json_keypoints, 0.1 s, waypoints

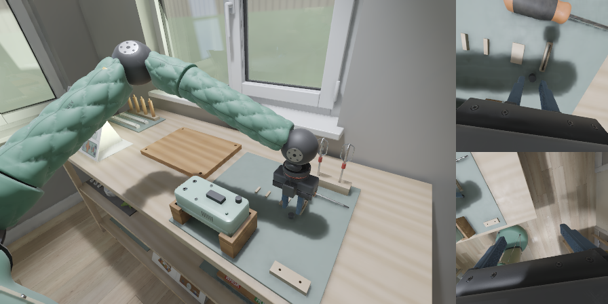R 564 -478 317, 0 0 -100, 0 -100 0, 110. L 708 -140 50, 1 0 -100, 8 -100 0, 31. Base. Camera 263 -335 553, 60 59 -54, 67 -74 -7
{"right": {"points": [564.2, -478.6, 436.7, 564.0, -413.4, 316.8, 564.0, -543.4, 316.6]}, "left": {"points": [706.9, -139.8, 170.5, 709.8, -165.0, 50.5, 705.6, -114.6, 50.5]}, "base": [0.0, 0.0, 0.000]}

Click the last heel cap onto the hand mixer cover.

{"right": {"points": [564.4, -478.3, 436.8, 564.2, -413.3, 316.9, 564.3, -543.3, 316.8]}, "left": {"points": [708.1, -139.3, 168.5, 709.7, -165.0, 48.6, 705.7, -114.5, 48.4]}, "base": [0.0, -0.5, 0.000]}
